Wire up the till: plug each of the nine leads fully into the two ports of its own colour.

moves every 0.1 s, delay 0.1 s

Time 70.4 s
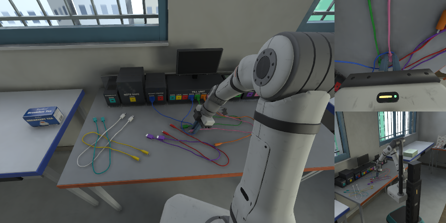C546 R532651361467594494520501402011e547530300 E517546

hold
hold
hold
R497497501501505500500
R495489501501512500500
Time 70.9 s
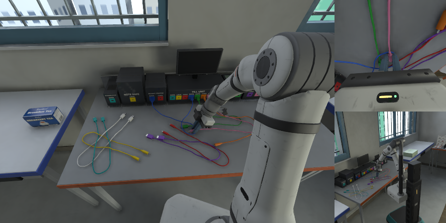C546 R532651361466594494519500402011e547530300 E517546

R492475501501522500500
R492464500500530500500
R494467501500535500500
R497478502500537501500
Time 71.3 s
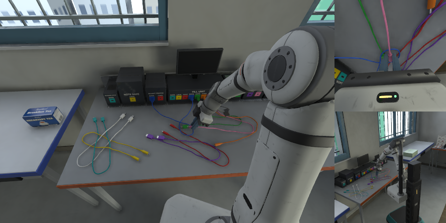C546 R529640361466594506485501401011e546524286 E517546

R500489503500537501500
R502493503500537500500
R502495503500537500500
R503496503500537500500
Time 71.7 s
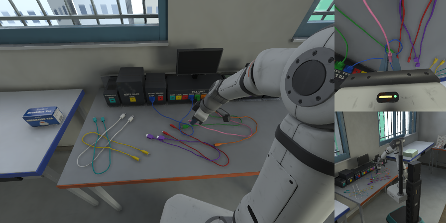C546 R529635362473594523437501422011e544521277 E517546

R504497502500537500500
R504497502500537501500
R504497502500536501500
R506497502500535500500
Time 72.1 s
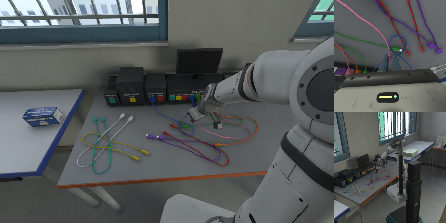C546 R531634363487594533407500464011e542520273 E517546

R512497504500534500500
R521497506500532500500
R535499510500527501500
R547500513500521500500
